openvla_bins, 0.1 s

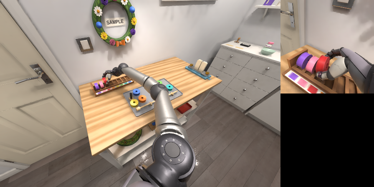R -267 -102 718, -56 73 40, -54 -68 49, 50, tips 12 8 105, 20 70 105, 5 70 105, -8 36 47. Base. Head -50 45. Camera 516, 0 -70 -71

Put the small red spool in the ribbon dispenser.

128 128 128 128 128 128 111 128 128 128 128 128 128 128 128 128 128 128 128 128 128 128 128 128
